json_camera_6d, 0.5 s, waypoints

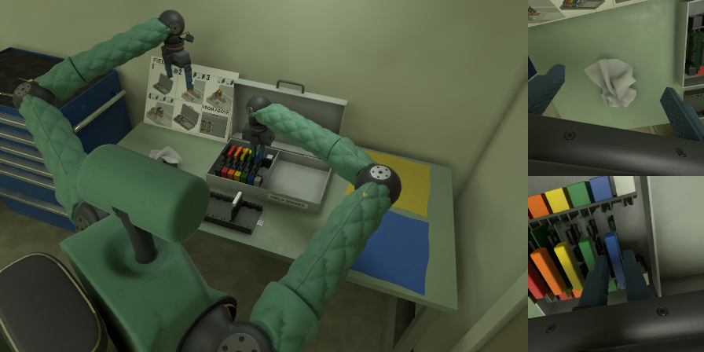R -23 -81 1378, -3 73 68, 94 25 -23, 18. L -319 -361 1365, -3 73 68, 72 49 -49, 110. Base. Camera 1835, 3 -73 -68
{"right": {"position": [-0.023, -0.081, 1.378], "rotation": [0.336, -0.634, 0.696, 0.941, 0.250, -0.227], "gripper": 0.018}, "left": {"position": [-0.319, -0.361, 1.365], "rotation": [0.688, -0.476, 0.547, 0.725, 0.485, -0.489], "gripper": 0.110}, "base": [0.000, 0.000, 0.000]}

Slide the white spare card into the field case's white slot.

{"right": {"position": [-0.036, -0.079, 1.315], "rotation": [0.338, -0.633, 0.696, 0.941, 0.250, -0.230], "gripper": 0.018}, "left": {"position": [-0.319, -0.361, 1.364], "rotation": [0.688, -0.477, 0.546, 0.725, 0.486, -0.488], "gripper": 0.110}, "base": [0.000, 0.000, 0.000]}
